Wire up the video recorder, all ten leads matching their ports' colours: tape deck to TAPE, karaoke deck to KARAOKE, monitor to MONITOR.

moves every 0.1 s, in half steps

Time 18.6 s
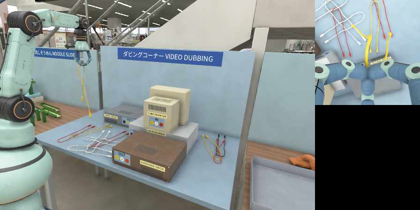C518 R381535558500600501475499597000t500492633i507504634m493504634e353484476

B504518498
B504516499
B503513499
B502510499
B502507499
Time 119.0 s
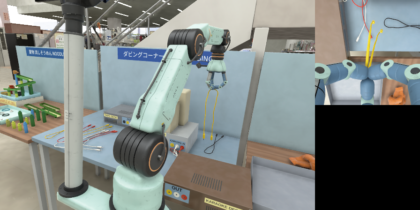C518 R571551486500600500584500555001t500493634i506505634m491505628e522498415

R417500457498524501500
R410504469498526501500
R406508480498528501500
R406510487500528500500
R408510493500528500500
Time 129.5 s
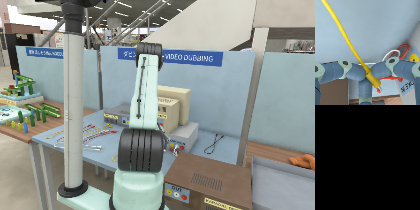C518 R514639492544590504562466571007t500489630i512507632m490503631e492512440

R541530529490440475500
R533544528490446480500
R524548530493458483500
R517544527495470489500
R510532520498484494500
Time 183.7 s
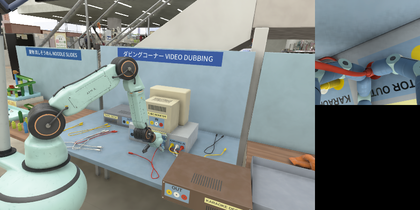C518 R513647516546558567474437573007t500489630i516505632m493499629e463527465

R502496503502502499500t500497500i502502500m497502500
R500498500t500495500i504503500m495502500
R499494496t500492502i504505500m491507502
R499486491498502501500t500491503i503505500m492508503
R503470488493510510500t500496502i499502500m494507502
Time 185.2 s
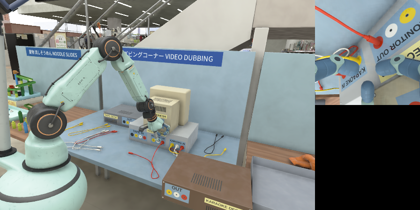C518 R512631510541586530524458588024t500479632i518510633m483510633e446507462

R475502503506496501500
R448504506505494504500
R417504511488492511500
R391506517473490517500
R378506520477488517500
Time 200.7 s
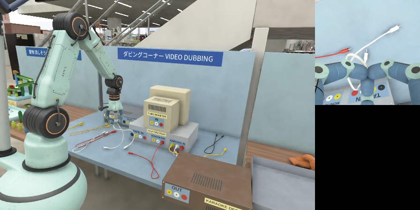C518 R443613503500600500468500595001t500492633i507504634m492504633e414487450

R544572455
R546574454
R546574451
R546572451
R547570453
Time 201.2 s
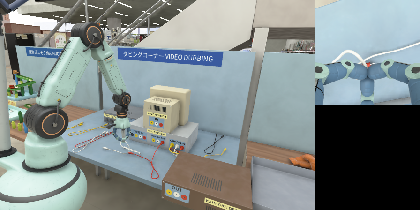C518 R456633490500600500468500595001t500492633i507504634m492504633e427494458

R544566455
R544566455
R539560459
R536550464
R530542470
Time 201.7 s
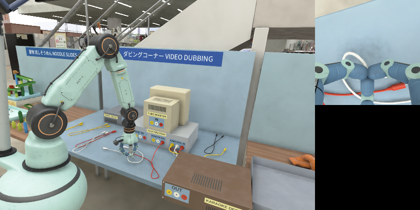C518 R467649479500600500468500595001t500492633i507504634m492504633e442505462

R524536475
R520530480
R515524484
R512518489
R507512492
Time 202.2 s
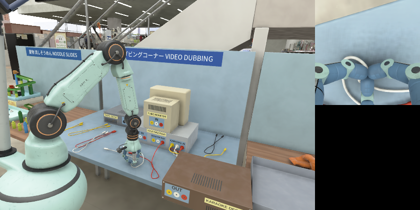C518 R472656475500600500468500595001t500492633i507504634m492504633e450511463

Rt500503496i495497494m505497495
R502502499t500494498i504502497m497502498
Rt500488500i510506499m491506500
Rt500488500i511506500m490506500
Rt500492501i508505501m492505501
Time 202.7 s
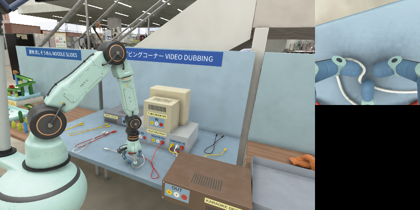C518 R472657475500600500468500595022t500480632i516509632m484509632e451511463

Rt500498500m497502500
Ri501501500
R498500501
R492498506
R487496512
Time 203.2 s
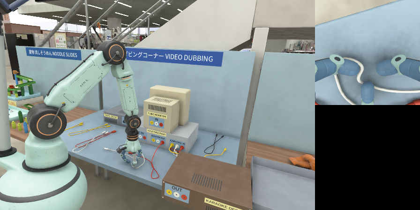C518 R471656476500600500468500595025t500479633i518511632m482510632e450511463

R485488513
R488478511
R493458508
R495448504
R498462501
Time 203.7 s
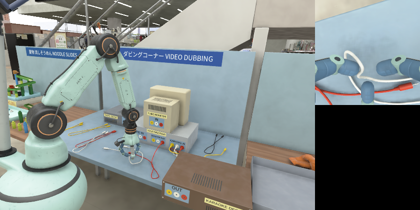C518 R468647478501600500468500595025t500479633i518511632m482510632e444504461

hold
hold
hold
hold
hold
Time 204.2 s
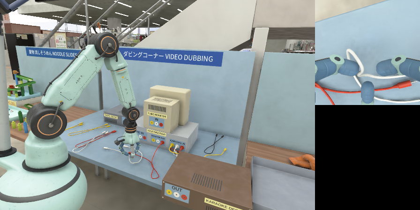C518 R468647478500600500468500595025t500479633i518511632m482510632e443503460

hold
R507484482
R510466470500498500500
R499452498500482500500
R485450543500462500500
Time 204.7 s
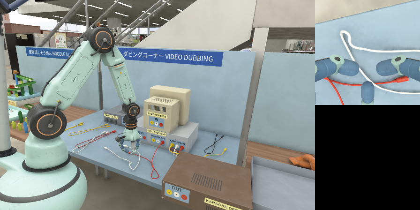C518 R469639477500600500459500591025t500479633i518511632m482510632e439499456

R473468579500446500500
R468490592500438500500
R468500595501434502500
R468502592501432502500
R468502592501432502500
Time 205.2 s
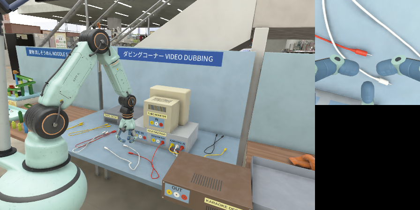C518 R460636501500600500415500552025t500479633i518511632m482510632e432500464

R467506591501434502500
R470526588501434502500
R473550579500440500500
R484560549502458499500
R493556520503476500500
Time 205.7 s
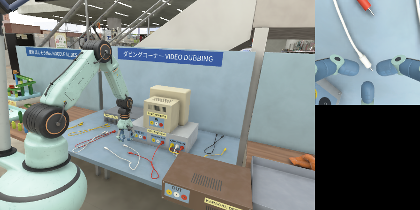C518 R453647520500600500400500503025t500479633i518511632m482510632e431510478

R498534504503490500500
hold
R502500499
R502500499500500500500
R502502499500502500500
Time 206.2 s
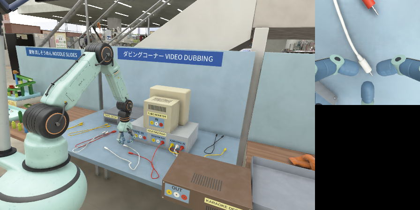C518 R453649520500600500400500501025t500479633i518511632m482510632e432513480

R505508504500512500500
R508514507500522500500
R509518509500528500500
R508520507500526500500
R505524504500516500500
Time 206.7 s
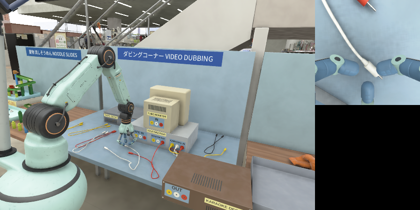C518 R455654522500600500402500521025t500479633i518511632m482510632e434517483

R503528500
R500526500
R500520500500500500500
R500510500
hold
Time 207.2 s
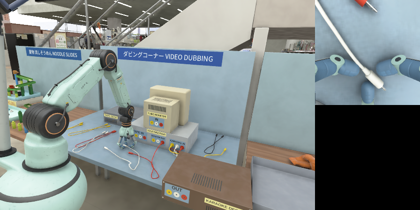C518 R456658522500600500402500522025t500480632i518511632m483510632e435521485

Rt500504501i496498501m503498501
hold
Rt500504501i496498501m503498501
Rt500504500i496497500m504497500
Ri496497500
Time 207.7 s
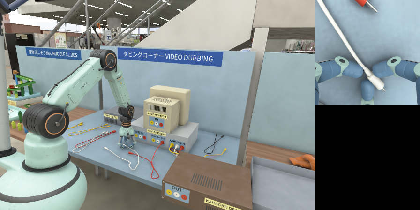C518 R456658522500600500402500522015t500485632i514508632m486508632e435520485

Rt500504500i501500500m500500501
Rt500504500m499501500
Rt500499500i499500500m501500500
Rt500502498i494497497m505497497
Rt500504496i490494494m509494494
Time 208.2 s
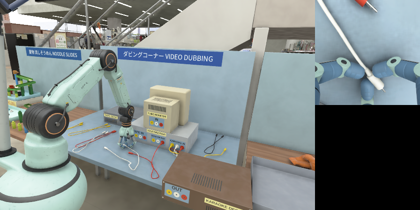C518 R456658522500600500402500522012t500487632i513508632m488507632e435521485

Rt500508495i488493492m512493492
Rt500507496
hold
Ri488494493
Rm510497494
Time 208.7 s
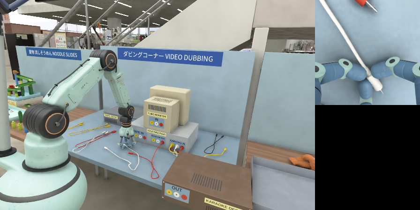C518 R456659522500600500402500522008t500490630i512507631m489504630e435521485

R500500500
R498492501t500506497i488493493
R498482501
R503462500504506499500i487493492
R508444497510516497500m511497494
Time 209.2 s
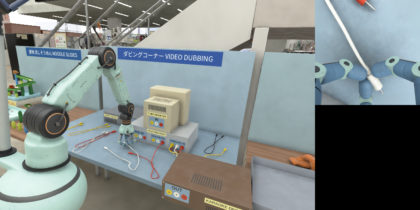C518 R456654522500600501403500523007t500491631i513506632m490503631e434517483

R519432491518532494500t500506496
R531432485525548494500m511496493
R551446478528562494500i486493491
R564468473525568494500
R572486472524568492500
